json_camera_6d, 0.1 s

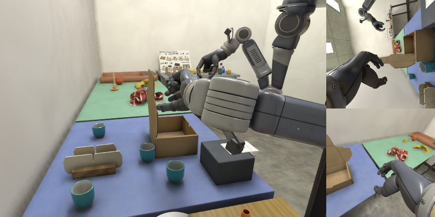R 196 -154 917, -29 96 -6, -79 -20 58, 36, tips 15 21 124, 24 72 126, 6 73 125, -10 40 66, -22 39 60. L 7 -19 498, -72 19 67, -49 56 -67, 35, tips 15 -22 124, 24 -72 125, 6 -72 125, -10 -40 66, -21 -39 60. Base. Camera 374, -1 -95 -32
{"right": {"position": [0.196, -0.154, 0.917], "rotation": [-0.543, -0.215, -0.812, -0.790, -0.199, 0.581], "gripper": 0.036, "thumb": [0.015, 0.021, 0.124], "index": [0.024, 0.072, 0.126], "middle": [0.006, 0.073, 0.125], "ring": [-0.010, 0.040, 0.066], "little": [-0.022, 0.039, 0.060]}, "left": {"position": [0.007, -0.019, 0.498], "rotation": [0.498, 0.810, 0.308, -0.487, 0.556, -0.674], "gripper": 0.035, "thumb": [0.015, -0.022, 0.124], "index": [0.024, -0.072, 0.125], "middle": [0.006, -0.072, 0.125], "ring": [-0.010, -0.040, 0.066], "little": [-0.021, -0.039, 0.060]}, "base": [0.000, 0.000, 0.000]}

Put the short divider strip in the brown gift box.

{"right": {"position": [0.196, -0.154, 0.917], "rotation": [-0.543, -0.214, -0.812, -0.790, -0.199, 0.580], "gripper": 0.036, "thumb": [0.015, 0.021, 0.124], "index": [0.024, 0.072, 0.126], "middle": [0.006, 0.073, 0.125], "ring": [-0.010, 0.040, 0.065], "little": [-0.021, 0.039, 0.059]}, "left": {"position": [-0.003, -0.034, 0.501], "rotation": [0.461, 0.811, 0.361, -0.486, 0.571, -0.662], "gripper": 0.036, "thumb": [0.015, -0.022, 0.124], "index": [0.024, -0.073, 0.125], "middle": [0.006, -0.073, 0.125], "ring": [-0.010, -0.041, 0.066], "little": [-0.021, -0.039, 0.059]}, "base": [0.000, 0.000, 0.000]}
